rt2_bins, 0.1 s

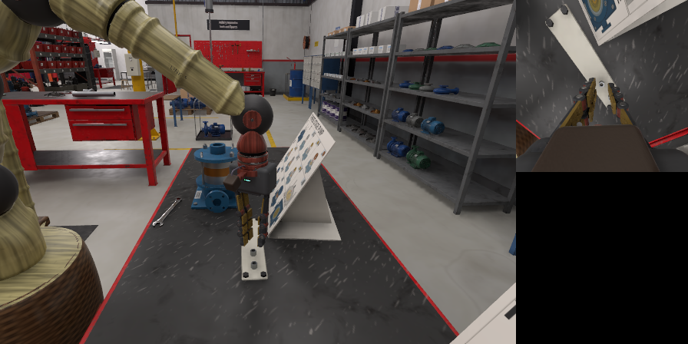R 612 -53 58, 1 1 -100, 84 -55 1, 25. Camera 552 -614 435, 11 93 -36, 99 -12 1

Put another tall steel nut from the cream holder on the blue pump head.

0 128 128 124 128 128 128 207
